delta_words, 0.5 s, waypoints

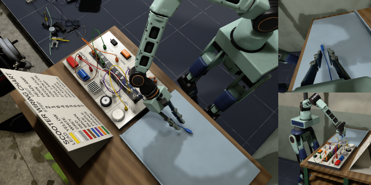R 173 886 253, 62 64 -46, -60 0 -80, 24. Base. Camera 945, 1 91 41, 100 -1 0

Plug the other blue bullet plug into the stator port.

R right 39 down 20 near 15 ccw 4 B500500500
